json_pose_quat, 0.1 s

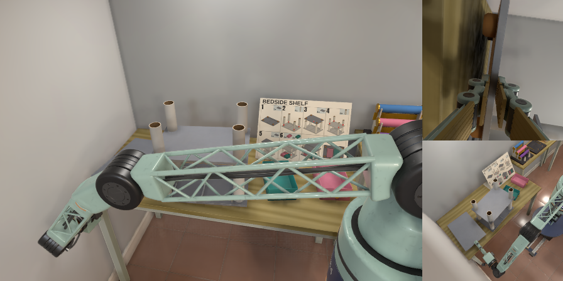R 982 -354 56, -9 -99 -6, -1 -6 100, 10. Base. Camera 305 498 876, 22 -82 -54, -97 -23 -5
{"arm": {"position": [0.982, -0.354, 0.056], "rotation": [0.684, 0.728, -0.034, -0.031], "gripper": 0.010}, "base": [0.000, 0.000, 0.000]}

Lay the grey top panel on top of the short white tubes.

{"arm": {"position": [0.982, -0.354, 0.083], "rotation": [0.695, 0.717, -0.035, -0.032], "gripper": 0.000}}
